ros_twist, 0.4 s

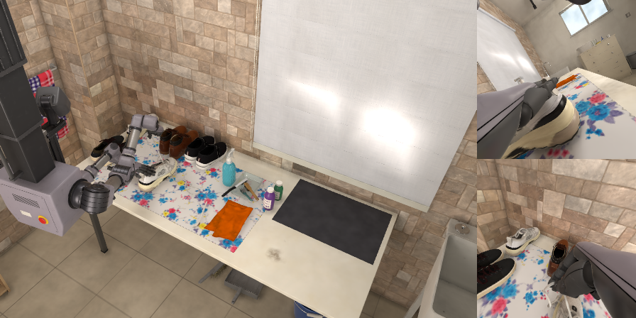R 722 -48 991, -4 41 -91, 100 -6 -7, 0, tips 10 45 124, 20 45 124, 5 45 62, -12 43 56, -28 40 51. L 552 -58 787, -13 -49 -86, -5 87 -49, 33, tips 57 -103 75, 31 -149 90, 5 -153 102, -20 -145 97, -45 -127 79. Base. Camera -801 -1124 2333, 73 25 -64, 35 -94 2

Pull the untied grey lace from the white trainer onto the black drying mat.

right_twist: {linear: {x: 0.009, y: 0.033, z: 0.092}, angular: {x: 0.06, y: -0.14, z: 0.09}}
right_gripper: {position: 0.000}
right_thumb: {thumb_x: 0.000, thumb_y: 0.000, thumb_z: 0.000}
right_index: {index_x: 0.000, index_y: 0.000, index_z: 0.000}
right_middle: {middle_x: 0.000, middle_y: 0.000, middle_z: 0.000}
right_ring: {ring_x: 0.000, ring_y: 0.000, ring_z: 0.000}
right_little: {little_x: 0.000, little_y: 0.000, little_z: 0.000}
left_twist: {linear: {x: 0.000, y: 0.000, z: 0.000}, angular: {x: 0.00, y: 0.00, z: 0.00}}
left_gripper: {position: 0.029}
left_thumb: {thumb_x: 0.000, thumb_y: 0.001, thumb_z: -0.001}
left_index: {index_x: 0.000, index_y: 0.000, index_z: 0.000}
left_middle: {middle_x: 0.000, middle_y: 0.000, middle_z: 0.000}
left_ring: {ring_x: 0.000, ring_y: 0.000, ring_z: 0.002}
left_little: {little_x: 0.000, little_y: 0.000, little_z: -0.002}
cmd_vel: {linear: {x: 0.000, y: 0.000}, angular: {z: 0.000}}
